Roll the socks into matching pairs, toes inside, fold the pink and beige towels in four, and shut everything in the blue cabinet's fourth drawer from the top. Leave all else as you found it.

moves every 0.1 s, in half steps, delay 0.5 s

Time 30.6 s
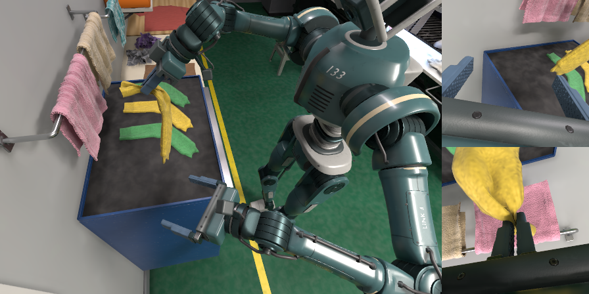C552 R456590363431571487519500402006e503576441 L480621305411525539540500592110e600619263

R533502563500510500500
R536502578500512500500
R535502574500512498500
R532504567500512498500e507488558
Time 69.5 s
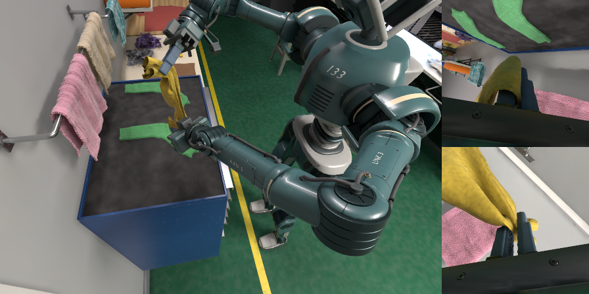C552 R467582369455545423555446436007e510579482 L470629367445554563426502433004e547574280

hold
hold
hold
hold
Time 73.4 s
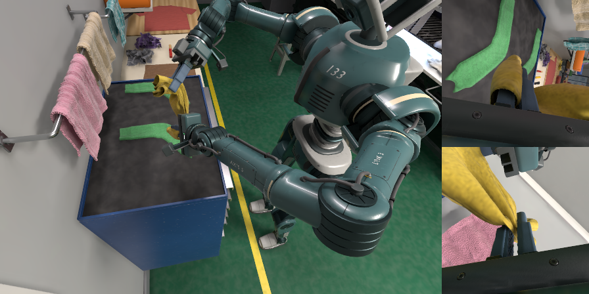C552 R472591365455545423555446436007e509583480 L470629367444553564493420560004e548574279

R497510504503498496500 L500500500479520525500
R497510504503496496500 L500500500479520525500
R497510504503496496500 L500500500479520525500
R497510504503498496500 L500500500477522524500
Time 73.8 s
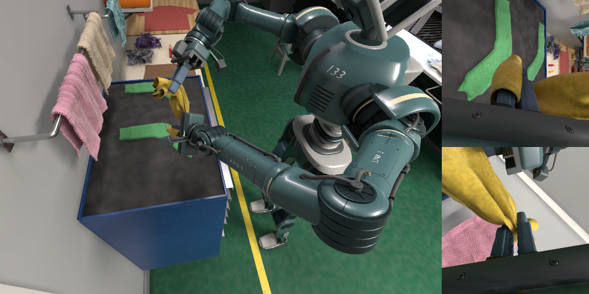C552 R472593366458547423556446437007e509583481 L470629367445554564514431571004e548574279

R497510504503498496500 L500500500477522524500
R497510504503498496500 L500500500479520525500e499490504
R497510504503498496500 L500502500479520525500
R499508504503496496500 L500502500479520525500
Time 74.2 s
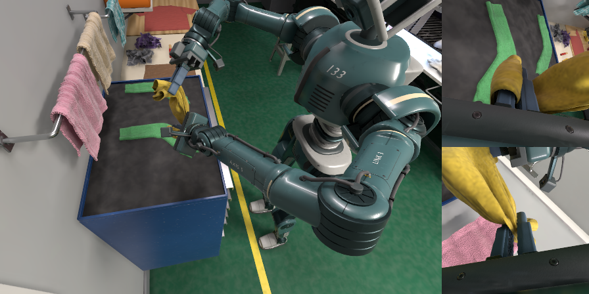C552 R471595366461550423556446437007e510583481 L470629367445554564536447577004e548574279

R497508504 L500500500479520525500e501510496
R497508504503498496500 L500500500479520525500
R497508504503498496500 L500500500479520525500
R497508504503496496500 L500500500477522524500
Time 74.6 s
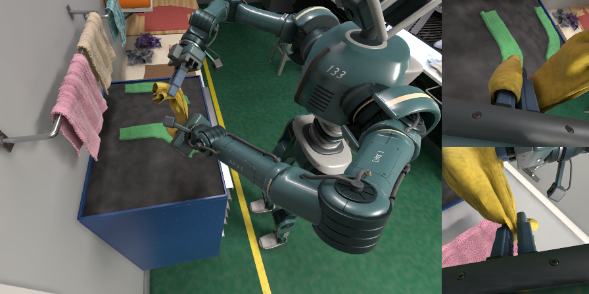C552 R471597367463552423556446437007e509584481 L469629367445554564557468576004e547572280

R497508504 L502502502480520523500e495464517
R497506504503498496500 L500502502481518523500e492436533
R497508504503498496500 L500498500480518523500e493434539
R497508504503498496500 L500498498477520524500
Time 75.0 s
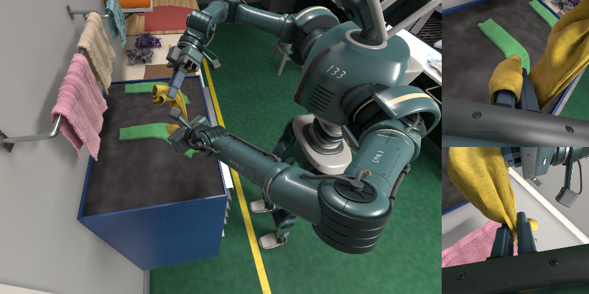C552 R470599368466555424556446437007e509584481 L470629367445554564572492569004e547573280

R499508504503498496500 L500500498479520525500
R500508502503496496500 L498502498480520523500
R498506502 L498502498485514515500
L500500502495506507500
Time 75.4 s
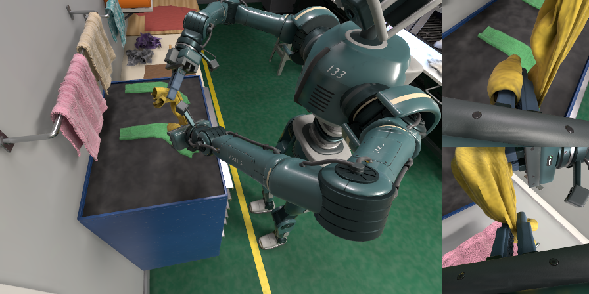C552 R470601368469557424556446437007e509585481 L470630367445554564581515557004e546566284

hold
L500500498
hold
hold
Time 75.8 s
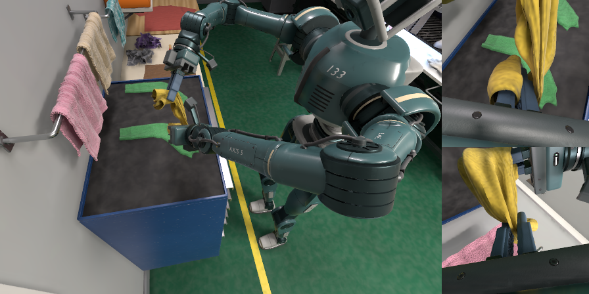C552 R469603369472559425556446437007e509586480 L470630367445554563583538540004e546560287

hold
hold
hold
hold
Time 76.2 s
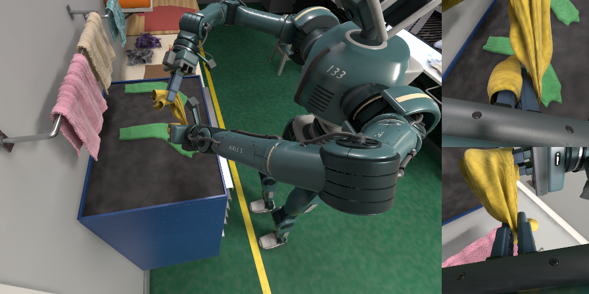C552 R469603369473560425556446437007e509586480 L470630367445554564583541537004e546560287

hold
R491504492502498498500 L500500498497502504500
R483508483505496495500 L500498498497504507500
R480512478505496493500 L500498498497504506500
R482512478505496493500 L500500498497504504500
R485514483505496495500 L500498502495504505500
R485514483505494495500 L500500502
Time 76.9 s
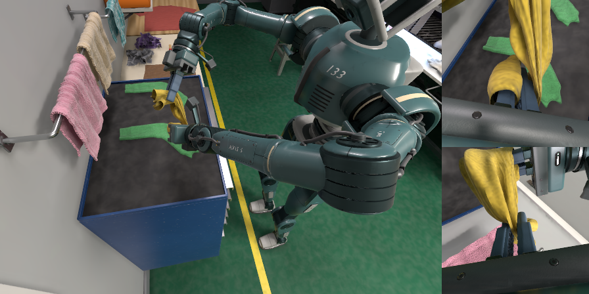C552 R469603369473560425556446437007e509586480 L470629367445554564583541537004e546560287

R487516481505494495500 L500500500497502504500
R489518482505496495500 L500500498497504506500
R491518482505496493500 L500500500497504506500
R493518484505496493500 L500500500497502504500
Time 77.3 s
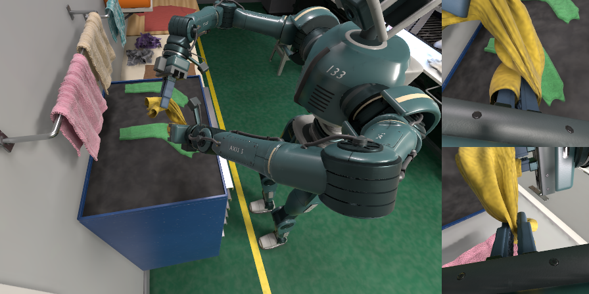C552 R465606364478564426556446437007e506586474 L470629367445554564583545534004e546560287

R495520485505496495500 L498500500495502503500
R497520485505494495500 L500498500495504503500
R498520487505494493500 L500498502497504504500
R500520488505496493500 L500500500497504504500
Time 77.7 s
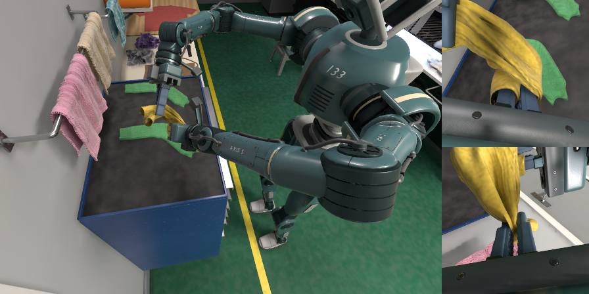C552 R462609360484568428556446437007e504587467 L470629367444553564582549531004e546561286

R500520490505496495500 L500500498497502504500
R502520490505496495500 L500500500497502506500
R503520493505494495500 L500500500497504506500
R503520493505494495500 L500500500497504504500
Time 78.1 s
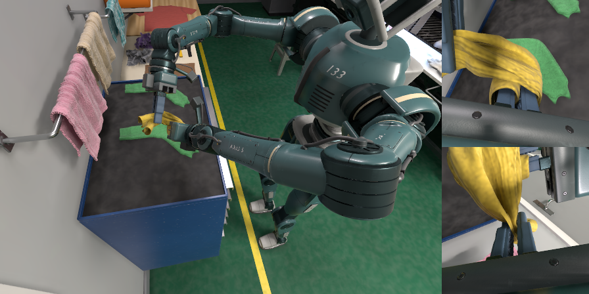C552 R461614357490571431556446437007e503588461 L470629367444554563581551528004e546561286

R503520494505496493500 L500500502495504503500
R505518495505496493500 L500498500495502503500
R507518497505496495500 L500498500497502504500
R509516498505494495500 L500500500497504504500
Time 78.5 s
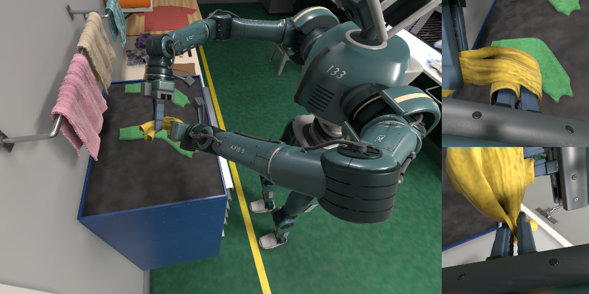C552 R461618355496574433556446437007e502589456 L470629367444553563580555525004e546562286

R508516500505494493500 L500500500497504504500
R506514499505496495500 L500500500497502506500
R504510501505498497500 L500500500497502504500
hold
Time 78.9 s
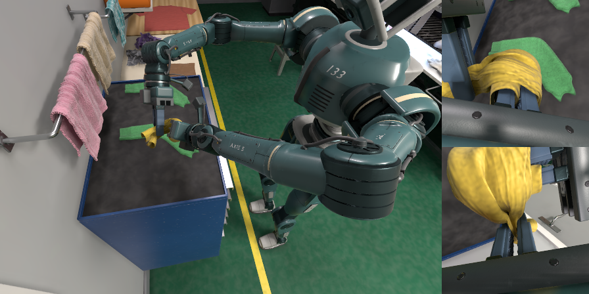C552 R462622354502577436556446437007e502590452 L470629367444554563579557522004e546561286

hold
hold
hold
hold
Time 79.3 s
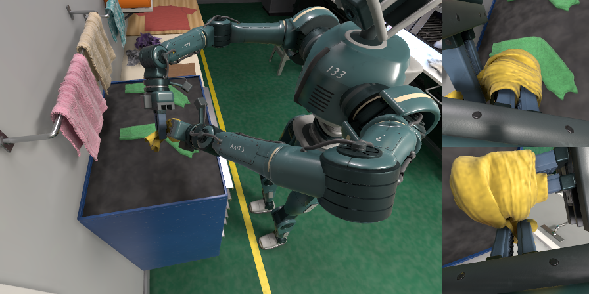C552 R464625354507579440556446436007e502591449 L470630367444553563578560519004e546562286

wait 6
R500502498505500505500 L501500504505500505500
R500504498510500510500 L499500504511500508500
R500504498512500512500 L498500500514500511500
R500504498514500513500 L498498498514500513500
R500504500514500511500 L500498500514500513500
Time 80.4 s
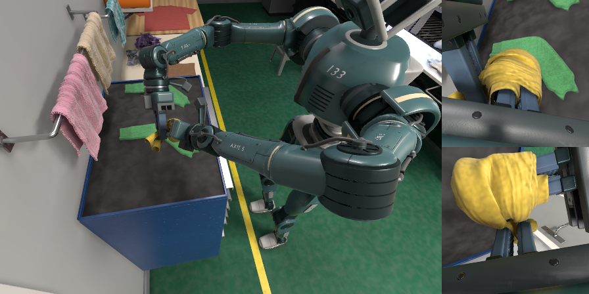C552 R464625354508580440555447436007e502591449 L470629367444553564578560518004e546561286

R500504498514500511500 L498498500512500512500
R500506498512500510500 L498500500512500512500
R500504500512500512500 L498500500514500513500
R500504500514500513500 L500500502514500513500
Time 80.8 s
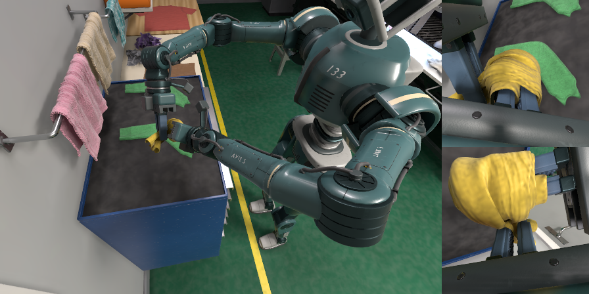C552 R464626354503583445559454433007e502589448 L469629368442546567575562522004e547572280

R500504498514500511500 L498498500512500512500
R502504498514500511500 L498498500514500513500
R500504500512500510500 L498498500512500512500
R500502500507500507500 L500500498507500507500
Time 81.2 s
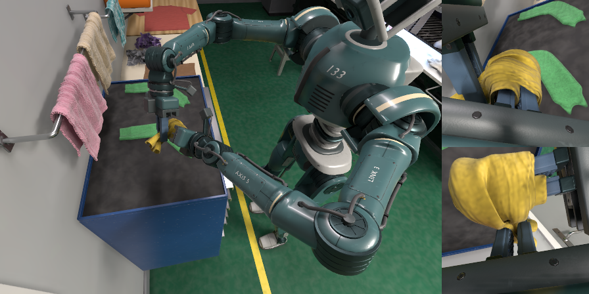C552 R464627353495589454562466429007e502585445 L469629368438534571569566529004e551588275

hold
hold
R500502502
hold
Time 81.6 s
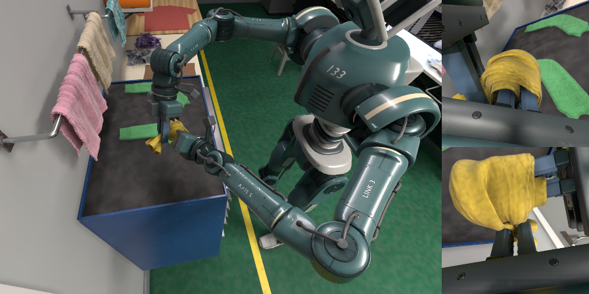C552 R464627353487592463564480426007e502582442 L469629368436521574563569536004e554602273

R500502500500500500513
hold
hold
hold
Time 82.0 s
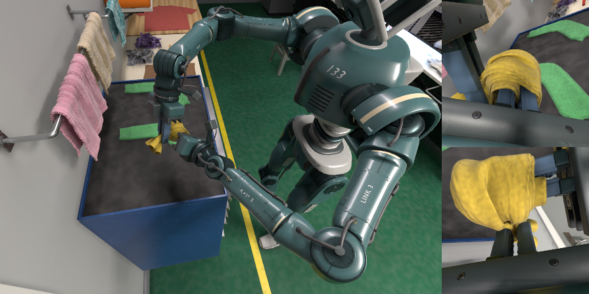C552 R464628353484593466565484426007e502581441 L469629368435517574561569538004e556607273

R500498500500500500520
hold
hold
hold
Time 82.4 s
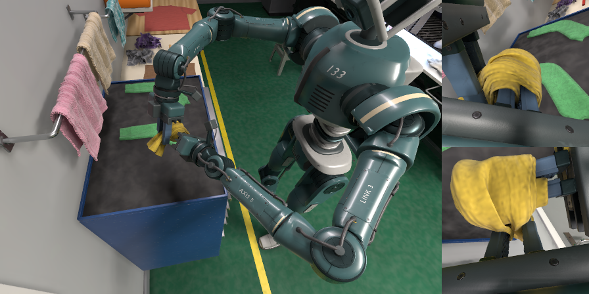C552 R464628354484593466565484426020e502581442 L469629368435517574561569538004e556607273

hold
hold
hold
hold
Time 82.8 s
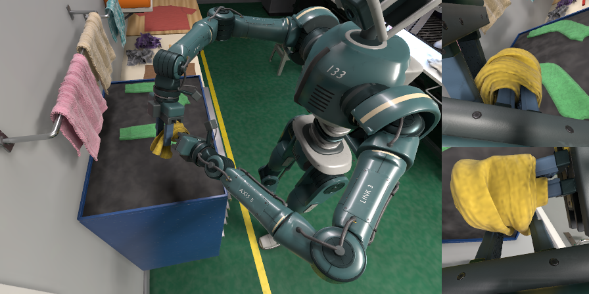C552 R464628354484593466565484426038e502581442 L469629368435517574561569538004e556607273

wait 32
R504474509
R511446518
R510440520
R509454518500500498540
R506470513501508496540 L498500500
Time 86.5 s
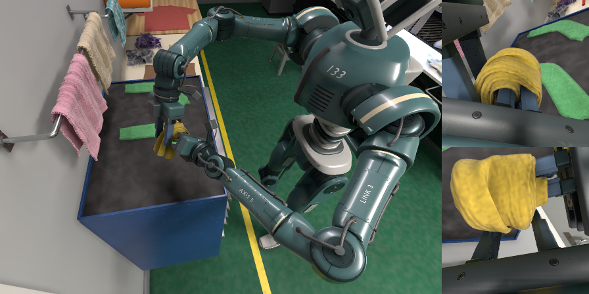C552 R464628354484593466565484426040e502581442 L469629368435517574561569538004e556607273

R504484509501518492540
R502492509504526491540
R500494508504528489540
R500496508503530486538
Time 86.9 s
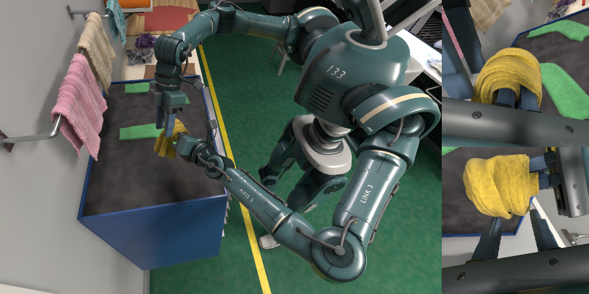C552 R465619357484593466565484426040e503577445 L469629368435517574561569538004e556607273

R500496508502530488500
R502498509504530489500
R503498507502530488500
R501498506502530488500
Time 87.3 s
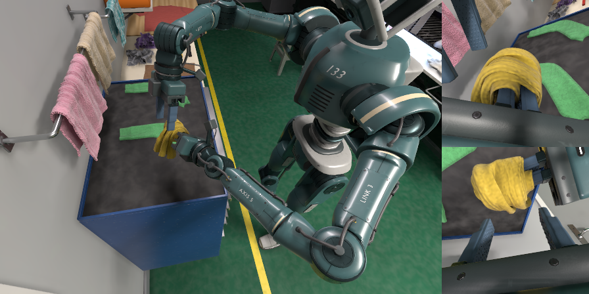C552 R466614359484594469554482418068e503574445 L469629368435517574561569538004e556606273

R501498506503530486500
R503498505505530487500
R503500505504530489500
R501500504502530488500
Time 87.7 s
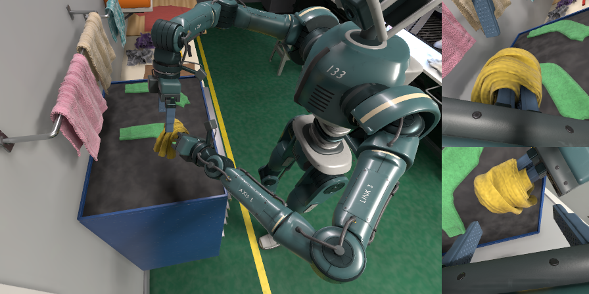C552 R466614361487596475533480408104e503572444 L469629368435517574561569538004e556606273

R503500505502530488500
R503500505502530488500
R504500503502530488500
R504502503504530489500
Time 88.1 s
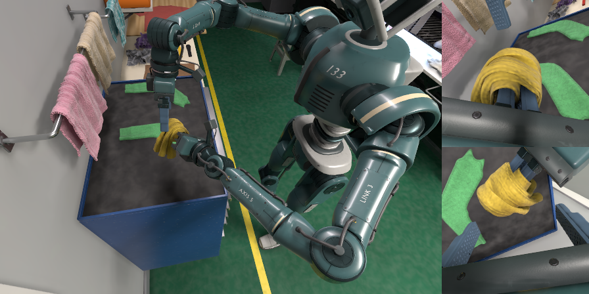C552 R467613362491597480508480402106e504571441 L469629368435517574561569538004e556606273

R504504503504530489500
R504504503502530488500
R506506503503530486500
R506508503503530486500
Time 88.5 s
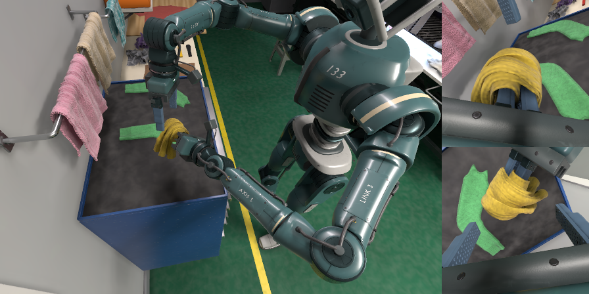C552 R467613363495598483484483403106e504571439 L469629368435517574561569538004e556606273

R504508503502530488500
R504508503504530489500
R506510501504530489500
R506512501502530488500
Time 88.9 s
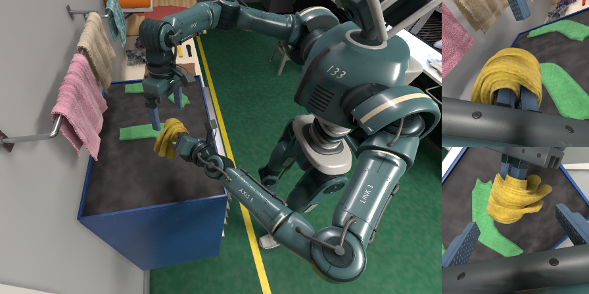C552 R468614364500599486460488409106e504571437 L469629368435517574561569538004e556606273

R506510501502528488500
R502506502501516492500
hold
R500500500
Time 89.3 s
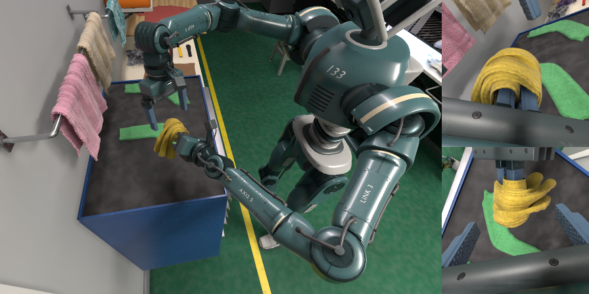C552 R469615365506599488439494421106e504572435 L469629368435517574561569538004e556606273

hold
hold
hold
hold
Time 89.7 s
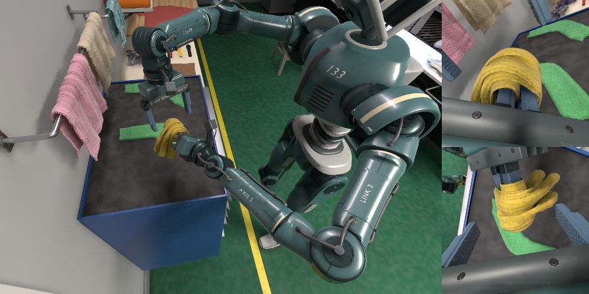C552 R470617365512599488425501433106e504573434 L469629368435517574561569538004e556606273

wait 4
R500510492500502500504
R497522481
R498528479
R499528482500500502500
R500528488e500506492
R502528490
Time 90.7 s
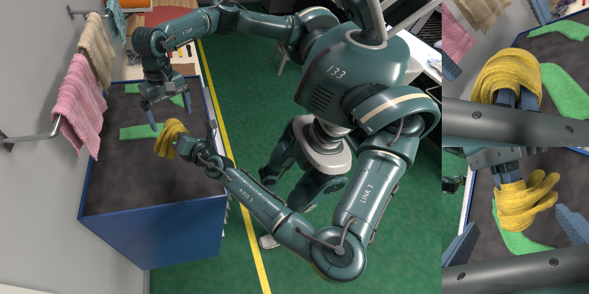C552 R470617365512599488425501433106e504573434 L469629368435517574561569538004e556606273

R501528492
R503532494
R503532494
R505530497
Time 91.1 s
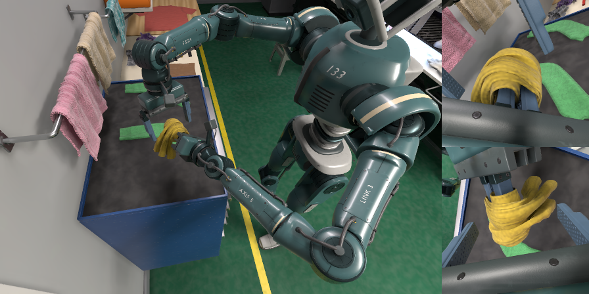C552 R470623361511599488425500434110e504576431 L469629368435517574561569538004e556606273

R504518499
hold
R500500500
hold
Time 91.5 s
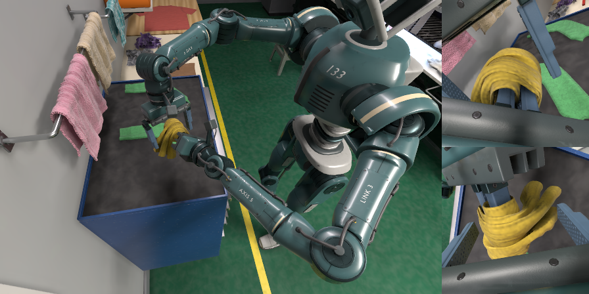C552 R470630359511599488425500434110e504578430 L469629368435517574561569538004e556606273

R500500500500500500496
R502500502
R504500503500500498496
R504500503500500498496
R504500503
R504500503500500500496
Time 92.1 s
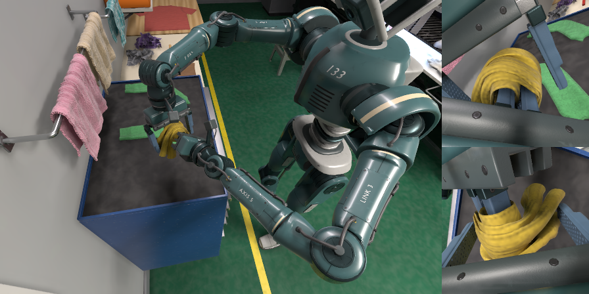C552 R471633359511599488425500434110e504580430 L469629368435517574561569538004e556606273

R504498503
R503498505500502500496
R503500505
R504500503500500500496
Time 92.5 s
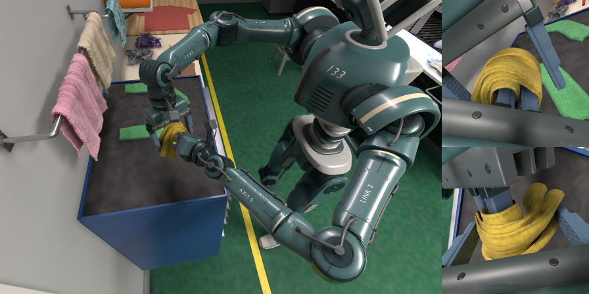C552 R471633359512599488425501434102e504580431 L469629368435517574561569538004e556606273

R504500503
R504500503500500500496
R504500503
R504500503500500500496
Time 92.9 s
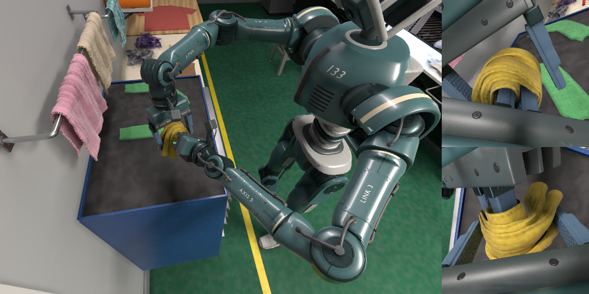C552 R472633360512599488425501434094e504580432 L469629368435517574561569538004e556606273

hold
R500500500500500500496
hold
R500500500500500500496
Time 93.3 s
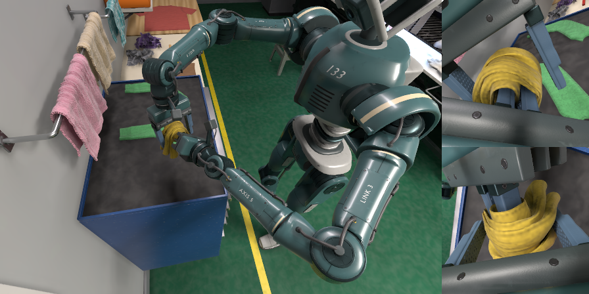C552 R473633361511599488424501434086e503580433 L469629368435517574561569538004e556606273

hold
R500500500500500500496
hold
R500500500500500500496
